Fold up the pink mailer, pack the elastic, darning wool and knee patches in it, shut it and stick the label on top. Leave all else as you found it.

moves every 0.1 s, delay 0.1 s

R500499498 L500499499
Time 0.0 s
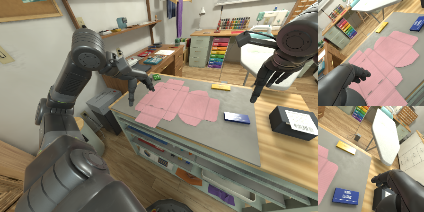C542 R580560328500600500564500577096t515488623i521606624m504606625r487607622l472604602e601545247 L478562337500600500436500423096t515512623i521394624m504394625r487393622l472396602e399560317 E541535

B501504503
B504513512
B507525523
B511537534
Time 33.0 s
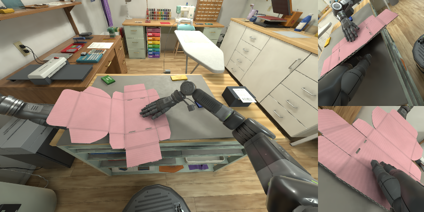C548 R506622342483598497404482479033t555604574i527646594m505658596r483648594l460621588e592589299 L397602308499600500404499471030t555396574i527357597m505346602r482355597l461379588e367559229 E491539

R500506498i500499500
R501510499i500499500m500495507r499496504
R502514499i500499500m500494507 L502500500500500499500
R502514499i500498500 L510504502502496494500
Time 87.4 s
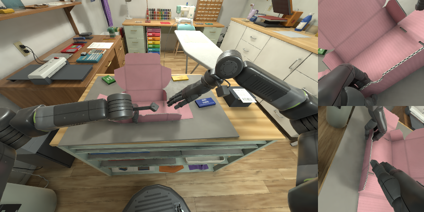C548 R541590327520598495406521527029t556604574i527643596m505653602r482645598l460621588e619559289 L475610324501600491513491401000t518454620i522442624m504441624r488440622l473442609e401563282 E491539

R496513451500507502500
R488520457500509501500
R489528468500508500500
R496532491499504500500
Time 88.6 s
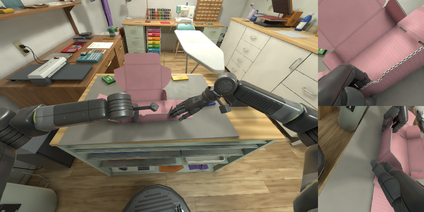C548 R545608329517598497403518514029t556604574i527643596m506652603r483643600l460622587e620564286 L475609324501600491513491401000t517454620i522442624m504441624r488440622l473442609e401563283 E491539

R461499529500480500500
R459499516501480499500l500502498
R462499506501481499500i500500501m500501499l499500499
R475499500501487500500l499501498
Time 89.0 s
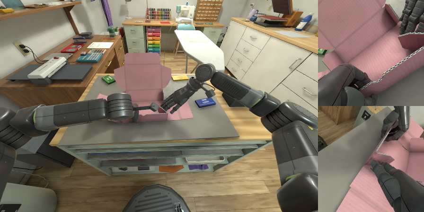C548 R533608343517599502402517487028t556604574i526642597m504653603r482645597l461622587e604567301 L475609324501600491513491401000t517454620i522442624m504441624r488440622l473442609e401562283 E491539

Ri501501500l500498501
Rl500500499 Li498522489m501512494r500502500l501502499
R501496498
R506479500500505500500i500501498
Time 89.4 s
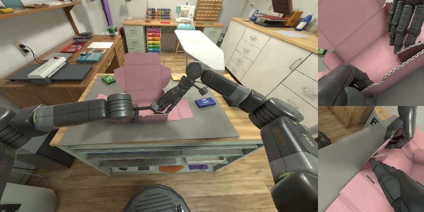C548 R525608344517598505405517473029t555604575i527644597m504653602r482645597l460621586e598568304 L476609324501600491513491401000t517455621i522442624m504441624r488440622l472442609e401562282 E491539

R514461502500509500500l500501500e511480497
R527458500500509501500t501500499i500501499l500500501
R535468496500507502500l500500501
R527483496500504502500
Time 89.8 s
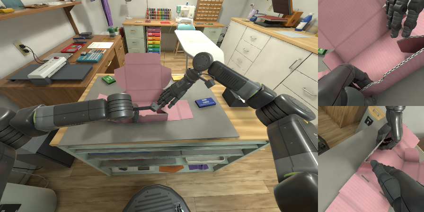C548 R529598345517599504404517479029t556604574i526642599m504653602r482645597l460623585e602562303 L476610324501600491513491401000t518455621i522443624m505441624r488440622l473443609e402562282 E491539

R512492498i500502497
hold
hold
hold
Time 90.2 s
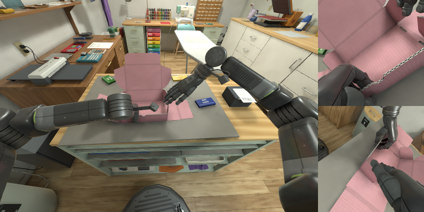C548 R537592344514599503402515484029t556604574i527643597m504653602r482645597l460623586e607561299 L475610324501600491513491401000t518455621i522443624m505441624r488440622l473443609e401563283 E491539

R521502496499501502500i500502498
R542505492499502505500
R557508491499503507500
R557511492499503508500i501501498
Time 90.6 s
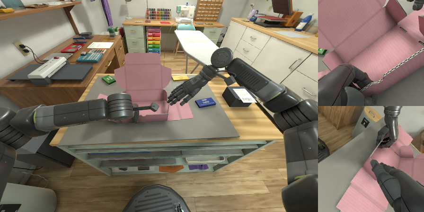C548 R542593343513599502402513485029t556604574i526644597m504653602r482645597l460623586e613562295 L476610324501600491513491401000t518455621i522443624m506441624r488440622l473443609e402563282 E491539

R554515494499503508500i500500499
R553519495499502509500i500499500e525499466
R550524497499502509500i500499501e519499472
R547530498499502508500e514501477
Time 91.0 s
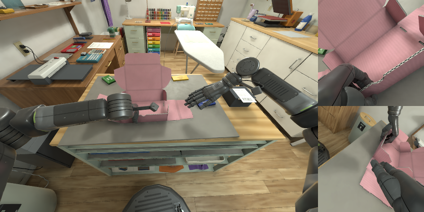C548 R566599341500600500401500488030t556604574i527644595m504653602r482645597l460623586e625563280 L475610324501600491513491401000t518455621i522443624m505441624r488440622l473443609e401563283 E491539

R536540499499502506500
R523543499499501504500
R511531499500500502500
hold
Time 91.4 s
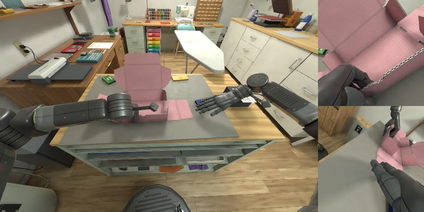C548 R581614341491600499401491491029t556604574i527644596m504653602r482645597l460623586e628565273 L475610324501600491513491401000t518455621i522443624m505441624r488440622l473443609e401563283 E491539

Li498523488r500503499l501500500
hold
hold
Lt504469480i500522489
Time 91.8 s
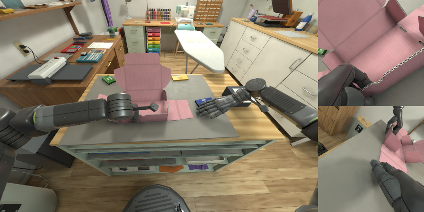C548 R582617341490599499401490491029t556604574i527644596m504653602r482645597l460623586e628566273 L475610324501600491513491401000t517455620i520443624m505441624r488441622l474442609e401563283 E491539

R498500499 L499505497i500521490l499500500
R495503500 L499501498496500500500
R491506500 L499496500494500500500
R492505499 L500492501492499500500t504470481i498523489l500501500
L499488501493499500500
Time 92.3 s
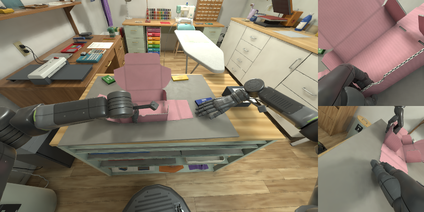C548 R580619341490599499401490491029t556604574i527644596m504653602r482645597l460623586e628566273 L475609324501599487513487402000t518455621i523442624m506441624r488441622l473442609e401562283 E491539

L499486501493500499500
R498499499 L499487501493500499500
R487499499 L499492501i501522490l500501500
R475499498
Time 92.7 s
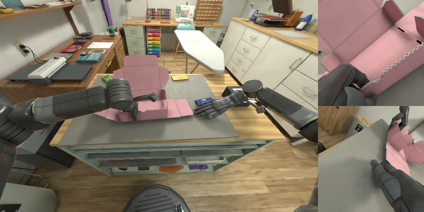C548 R579619340490599499401490491029t556604574i527644596m504654601r482645597l460623586e628567273 L475605324502598479513479403000t517455621i519443624m505442623r488441622l473443609e403560284 E491539

R467499496
R466499496 L499500499t504469480i503519491m499509496r500500501l500501500
R464498499 L499506497504500500500t504470482i503518492m499507498r500505498
R463496503e489504516 L500513496507500500500e496505497
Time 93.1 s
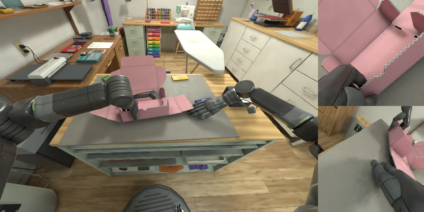C548 R568619339490600499401490491029t556604574i527644596m504654601r482645598l460623586e627568275 L475604324502597476513476404000t518455621i517443624m505443623r488443622l473444609e403559284 E491539

R462491505e488503518 L500518495509500501500i503519491r500506497l500499500
R465485506r501501499e488501518 L499518495509500501500t503470481m501507497r500502500
R470477502r501500499e490499515 L499512496506500501500
R472472499e491496513 L499507496i501521490r500500501l500501500
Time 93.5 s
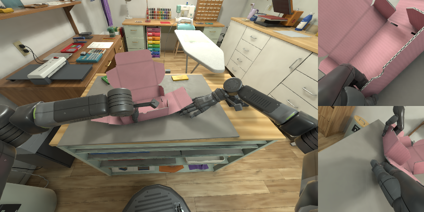C548 R556617341490600499401490491029t556604574i527644596m504653602r482645598l460623586e622569281 L476608324501599486513486402000t519455621i518443624m504444623r488446620l473444609e402561283 E491539

R470474497e491496512 Lt501469480r500499501
R468481497
R476488498r499500500 Lt501470481r500498501l500499500
R491494498 Li502520491m500505498r500501499
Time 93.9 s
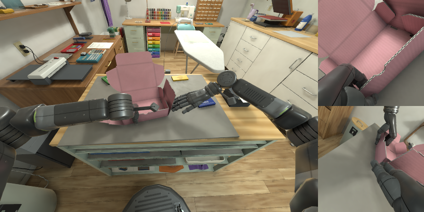C548 R545609341491600499401491491027t556604574i527644596m505649607r483645597l460623586e618568287 L475610324500600491513491401000t519455621i518443624m504444623r488445622l473444609e401562283 E491539

R512497499500501500500m500508491
R529497499500502500500m500510489
R541495499500505499500m500508491 L502505497499500499500t499470481i497519491r500502499l500501500
R543493499500507498500m501505494
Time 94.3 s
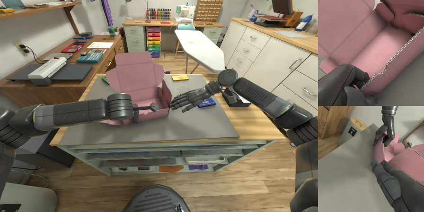C548 R544607341491600500401491492028t556604574i527644596m504651604r482645597l460623586e620567285 L475610324500600491513491401000t522455621i523443624m504445623r488446621l473443609e401562282 E491539

R542490498500508497500m501504496
R539488498500508496500m501501499 Lt497469480i496520490r501500500
R526491498m500498503
Rm500496505
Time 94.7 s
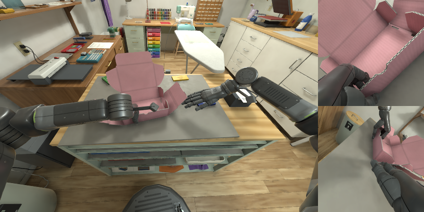C548 R563603341494600500400494502031t556604574i527644596m505658597r482645597l460623586e627564277 L475610324501600491514491401000t522455621i523443624m504445623r488447621l473444609e401562283 E491539

Lt498470481r500502500l500499500
R499499500
hold
Rt503498502i500498503m500499501 Lt498470481r500499500l500501500
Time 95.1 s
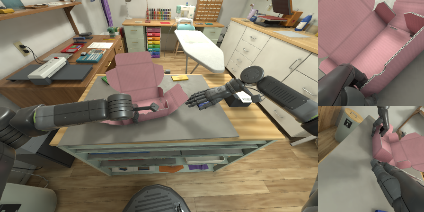C548 R565602341495600500400495504029t556604574i527644596m505654602r482645597l460623586e628563276 L475610324501600491513491401000t519455621i519443623m504444623r488446621l473443609e401562283 E491539

Rt518481512i498490511m500493507r501498503 Lr500498501
Rt521452530i496482517m499481515r502490510l502497503
Rt500424544i495468523m499466520r504478518l506492509 Lr500501500l500499500
Rt458409540i496475516m500464516r504473518l509486514
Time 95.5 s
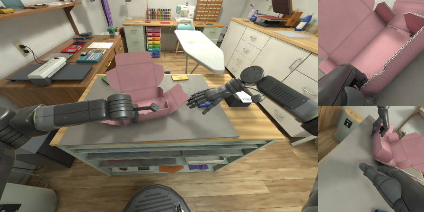C548 R565602341495600500400495504044t575577593i524631609m504641613r483639603l461621587e628563276 L475610324501600491513491401000t519455621i519443623m504444623r488444622l473444609e401562283 E491539

R499499499t445426523i498483510m500475510l510484514
Rt457455505i499491504m500485503r502483507l506489508 Lt497470481r500499500l500501500
R499499499500501500500t480479497r501489504
Rt490492498
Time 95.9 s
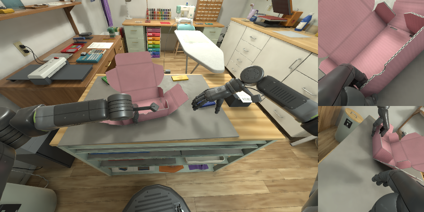C548 R565603341495600500400495504096t527495625i521609623m504610626r487615618l471605601e628563276 L475610324501600491513491401000t519455621i519443623m504444623r488445622l473443609e401562283 E491539

R499499499500500500500t493501500i500495502m500498500r500495502l501500500 Li501520491r500503498l500499500
R496498505500497504500t495509501i500489502m500493500r500492501l501497502 L499503497
R492496514499492509500t497513501i500484501m500488500r500487500l500493504 L499500497
R490495520499489513500t499513501m500488500r500488500l500489505e484509523 L498499494
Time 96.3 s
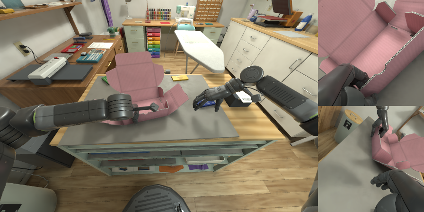C548 R565602341494600500400494503096t516491624i521602625m504605625r487605622l472600605e627563276 L475610324501600491513491401000t519455621i522442624m504444623r488446621l473444609e401562283 E491539

R489495522499488515500i500491499m500488500r500489500e480509526 L495499491499502500500t495470480i497521490r500501500l500501500
R489495521499489514500m500488500r500489500l501492502 L493501491
R488495521499489514500t500502498i500495500m500495500r500495500 L495506493
R491496515500492510500t500505499m500495500r500495500l500498500 L497507497
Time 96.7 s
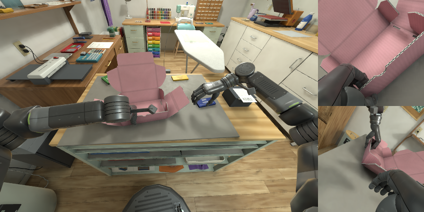C548 R560601349475597496404475489069t515504625i521587625m504589625r487589622l472589609e620567285 L474610321500600491512491401000t518455621i520442624m504443624r487445621l473444609e399562281 E491539

Ri500494500m500498500 L498507498
R498499501500499501500t500499500i500499500m500499500r500499500
Rt500501500i500499500m500499500r500499500
Rt500501500i500502500
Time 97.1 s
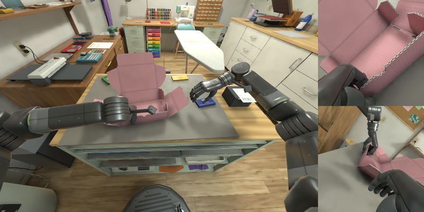C548 R558600353466594493408466482061t515507625i521582625m504585625r487585622l473587609e614569291 L474610321501600492512492401000t518455621i519442623m504443623r487445621l473444609e399562281 E491539

hold
hold
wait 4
R491502506500498500500
R480504511500496501500
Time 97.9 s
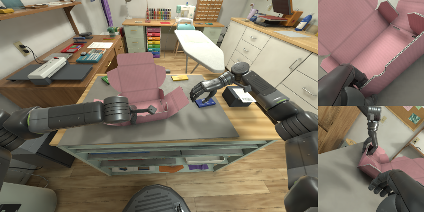C548 R558600353467594493408466482060t515509624i521584625m504584625r487585622l472587609e614569291 L474610321501600492511492401000t518455621i519442623m504443623r487445621l473444609e399562281 E491539

R463500506499496504500 Lm501507497r500501500l500499500
R453493495499499508500
R455485490498500510500e496506501
R463481490498500509500
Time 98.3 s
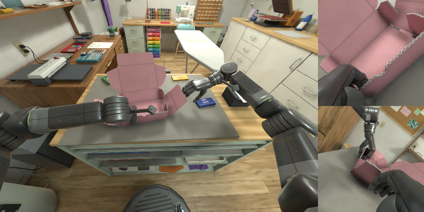C548 R546600355462592491410461479060t515509624i521584625m504584625r487584622l472587609e608572296 L474610321501600491511491401000t518455621i519443623m504443623r487445622l473443609e399562281 E491539

R469478493498500508500 L498507498495499500500t497470480r501500500l500501500
R468480492499500508500 L498506498493499499500
R462485491498500510500
R456491490498500510500i500499500l500499500 Lr500502500
